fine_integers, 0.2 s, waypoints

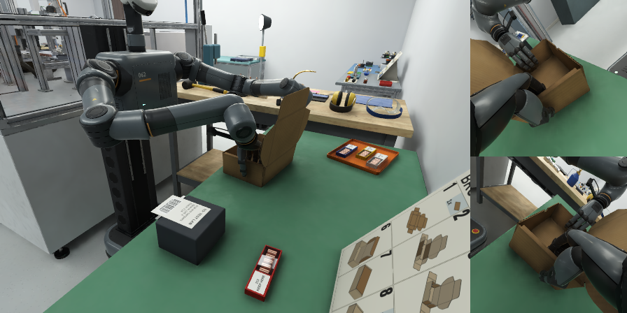R 604 -109 863, 1 0 -100, -4 100 0, 26, tips 17 25 123, 25 68 125, 6 68 124, -15 68 121. L 632 117 857, -1 0 -100, 12 99 0, 3, tips 17 -40 121, 25 -60 124, 6 -60 124, -14 -61 120. Base. Camera 911 -782 1275, -42 79 -44, 88 48 3
60395,-10913,86293,-683,31330,37,2643,1677,2513,12312,2546,6836,12489,560,6775,12438,-1451,6848,12070,63220,11664,85668,-1882,-31270,30,348,1694,-4004,12102,2467,-5969,12378,560,-6035,12360,-1386,-6120,12014,0,0,0

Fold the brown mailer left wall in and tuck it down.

60305,-10926,90137,-678,31336,18,2646,1684,2524,12313,2500,6851,12486,560,6784,12434,-1470,6854,12067,63220,11695,85652,-1871,-31277,4,14,2195,-6666,10742,2269,-4090,11670,560,-5232,12042,-1397,-5947,11930,2,0,4
